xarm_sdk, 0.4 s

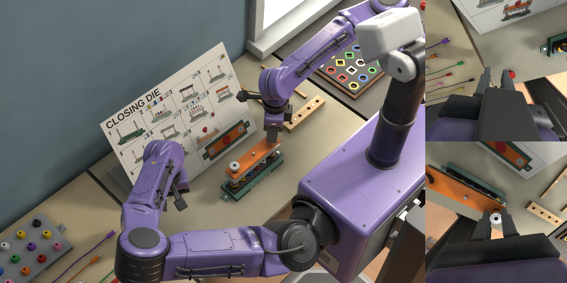R 400 -79 132, 0 0 -100, 64 -77 0, 26. L 428 263 132, 0 0 -100, -50 -87 0, 26. Base. Camera -234 704 1496, 43 -39 -81, -69 -72 -2
right.set_servo_cartesian([399.5, -79.4, 131.7, -179.9, 0.0, 39.7])
right.set_gripper_position(232)
left.set_servo_cartesian([428.5, 263.2, 132.0, 179.9, 0.0, -29.9])
left.set_gripper_position(237)
base.move(0.0, 0.0, 0.0)

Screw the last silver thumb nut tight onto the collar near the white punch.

right.set_servo_cartesian([399.7, -79.4, 131.6, -180.0, 0.0, -24.4])
right.set_gripper_position(2)
left.set_servo_cartesian([428.8, 263.4, 131.6, 179.9, 0.1, -29.9])
base.move(-0.1, 0.0, 0.0)
